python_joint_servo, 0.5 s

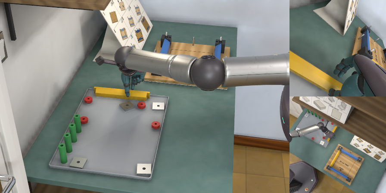R joints -17 89 -72 52 43 60 71, 697 -191 834, 0 1 -100, 0 -100 -1, 34, tips 15 22 125, 23 71 125, 6 71 125, -10 40 66, -21 39 60. Torso joints 703. Base. Camera 391 1155 1755, 15 -81 -57, -98 -18 0
arm.servo_j([-0.301, 1.554, -1.257, 0.902, 0.748, 1.049, 1.234])
arm.gripper.move(0.034)
arm.move_thumb(0.015, 0.022, 0.125)
arm.move_index(0.023, 0.071, 0.125)
arm.move_middle(0.006, 0.071, 0.125)
arm.move_ring(-0.010, 0.040, 0.066)
arm.move_little(-0.021, 0.039, 0.060)
torso.move(0.703)
base.move(0.000, 0.000, 0.000)

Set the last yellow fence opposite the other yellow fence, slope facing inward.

arm.servo_j([-0.136, 1.577, -1.291, 0.486, 0.685, 1.249, 1.372])
arm.gripper.move(0.033)
arm.move_thumb(0.016, 0.022, 0.125)
arm.move_index(0.023, 0.072, 0.125)
arm.move_ring(-0.010, 0.041, 0.066)
base.move(0.000, 0.000, -0.001)
